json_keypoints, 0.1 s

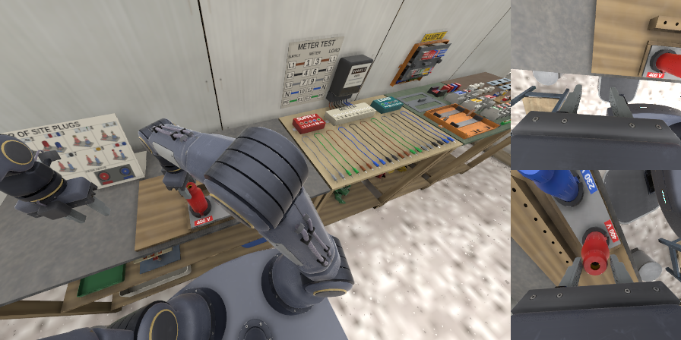R 408 77 191, 0 0 -100, -92 38 0, 49. L 367 318 248, 0 -1 -100, 1 -100 1, 48. Base. Camera 43 -24 678, 58 -21 -78, -34 -94 0
{"right": {"points": [407.4, 77.4, 311.0, 439.6, 64.0, 191.1, 375.5, 90.3, 190.9]}, "left": {"points": [366.3, 319.0, 368.5, 366.9, 284.1, 248.7, 366.4, 352.4, 248.3]}, "base": [0.0, 0.0, 0.000]}

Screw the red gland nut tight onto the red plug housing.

{"right": {"points": [407.9, 76.6, 321.3, 440.0, 63.2, 201.3, 376.0, 89.5, 201.2]}, "left": {"points": [366.2, 318.7, 368.5, 366.8, 284.0, 248.7, 366.4, 352.3, 248.3]}, "base": [-0.1, -0.1, 0.000]}
